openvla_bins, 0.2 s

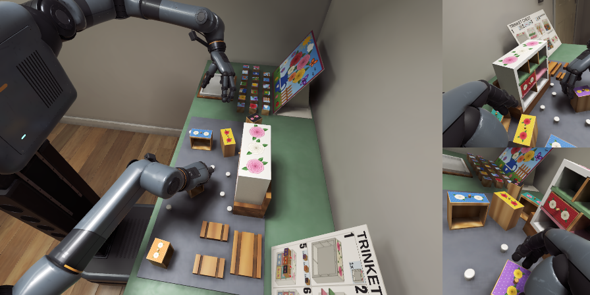R -95 107 724, -17 45 88, 82 -43 37, 74, tips 17 1 124, 28 92 125, 6 92 125, -13 40 67. L -23 -206 790, -31 81 50, -73 -54 42, 96, tips 17 12 122, 29 -105 124, 6 -106 125, -13 -40 66. Base. Camera 719, 2 -64 -77

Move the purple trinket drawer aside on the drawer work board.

128 131 131 128 128 128 197 128 128 128 128 128 128 128 128 128 128 128 128 128 128 128 128 128 128 255 128 128 128 128 128 128 128 128 128 128 128 128 128 128 128
